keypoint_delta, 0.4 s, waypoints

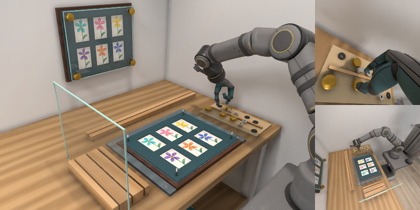R 267 451 921, -3 100 -5, 95 4 30, 16, tips 13 20 104, 13 59 105, 5 37 63. Base. Camera 511, 1 45 89, 100 -2 0

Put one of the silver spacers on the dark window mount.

R529508503504502527505500490t500501500i500499500m500500500 B500500500
